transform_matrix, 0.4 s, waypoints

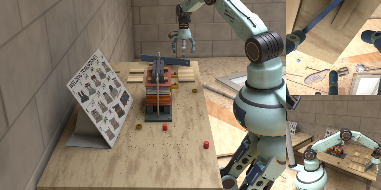R 193 -613 73, 0 -1 -100, -18 -98 1, 100, tips 0 -58 146, 50 29 147, -50 29 146. Base. Camera 632 1452 802, -8 -90 -43, -99 11 -4
matrix: 0.984 -0.176 0.003 0.193 -0.176 -0.984 -0.010 -0.613 0.005 0.010 -1.000 0.073; gripper: 0.100; thumb: 0.000 -0.058 0.146; index: 0.050 0.029 0.147; middle: -0.050 0.029 0.146
base: 0.000 0.000 0.000

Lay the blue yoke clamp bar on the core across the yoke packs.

matrix: 0.967 -0.256 0.003 0.198 -0.256 -0.967 -0.006 -0.605 0.005 0.005 -1.000 0.086; index: 0.050 0.029 0.146
